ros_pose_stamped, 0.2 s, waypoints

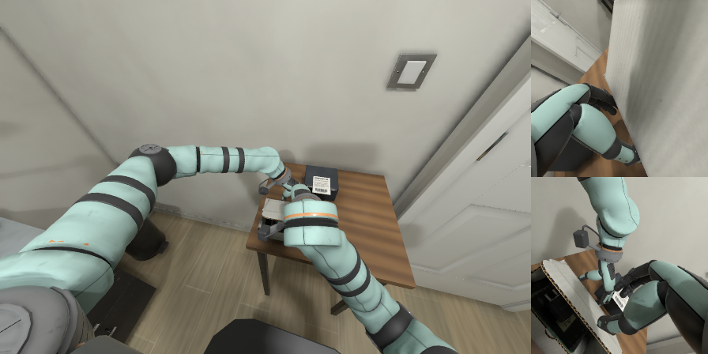R 426 34 973, 26 -4 -97, 95 21 24, 40, tips 13 13 104, 18 66 105, 3 65 105. L 537 52 839, 0 0 -100, -11 99 0, 64, tips 13 -1 105, 18 -77 105, 3 -77 105. Base. Camera 152 26 1354, 67 23 -71, 28 -96 -4
right_pose: {position: {x: 0.4263, y: 0.0343, z: 0.9729}, orientation: {x: 0.626, y: 0.769, z: 0.064, w: 0.114}}
right_gripper: {position: 0.0403}
right_thumb: {thumb_x: 0.0132, thumb_y: 0.0128, thumb_z: 0.1044}
right_index: {index_x: 0.0176, index_y: 0.0659, index_z: 0.1050}
right_middle: {middle_x: 0.0035, middle_y: 0.0654, middle_z: 0.1052}
left_pose: {position: {x: 0.5369, y: 0.0518, z: 0.8388}, orientation: {x: -0.057, y: 0.998, z: -0.001, w: 0.000}}
left_gripper: {position: 0.0639}
left_thumb: {thumb_x: 0.0126, thumb_y: -0.0009, thumb_z: 0.1046}
left_index: {index_x: 0.0176, index_y: -0.0775, index_z: 0.1053}
left_middle: {middle_x: 0.0034, middle_y: -0.0773, middle_z: 0.1052}
base: {forward: 0.0000, left: 0.0000, turn_left: 0.000}

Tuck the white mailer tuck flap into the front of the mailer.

right_pose: {position: {x: 0.4414, y: 0.0423, z: 0.9690}, orientation: {x: 0.684, y: 0.724, z: 0.062, w: 0.071}}
right_gripper: {position: 0.0405}
right_thumb: {thumb_x: 0.0128, thumb_y: 0.0125, thumb_z: 0.1051}
right_index: {index_x: 0.0174, index_y: 0.0667, index_z: 0.1059}
right_middle: {middle_x: 0.0034, middle_y: 0.0654, middle_z: 0.1057}
left_pose: {position: {x: 0.5375, y: 0.0519, z: 0.8383}, orientation: {x: -0.056, y: 0.998, z: -0.001, w: 0.000}}
left_gripper: {position: 0.0637}
left_thumb: {thumb_x: 0.0130, thumb_y: -0.0012, thumb_z: 0.1039}
left_index: {index_x: 0.0172, index_y: -0.0777, index_z: 0.1053}
left_middle: {middle_x: 0.0034, middle_y: -0.0775, middle_z: 0.1052}
base: {forward: 0.0000, left: -0.0004, turn_left: 0.001}
